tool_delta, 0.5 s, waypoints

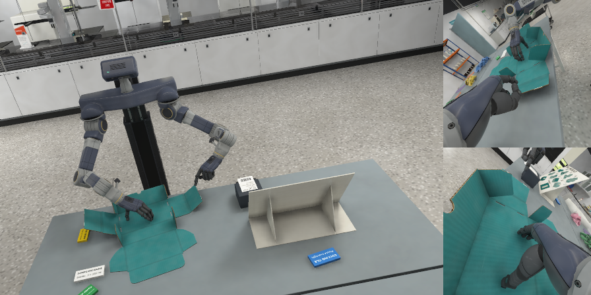R -551 1118 1364, 4 100 -3, 100 -4 -3, 96, tips 15 -14 121, 21 106 124, 4 107 125, -12 107 121, -28 104 102. L -213 1044 1494, -13 99 -10, 79 16 59, 0, tips 33 -78 94, 29 -110 122, 5 -40 64, -10 -38 59, -22 -38 55. Base. Camera 1932, -7 50 86, 99 14 0

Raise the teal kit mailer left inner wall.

R503497530504503501494t502506502i500500500m497502501r500499501l500499500 L486547573500501500500i500500499m500500501r500500500l501500500 B500500500
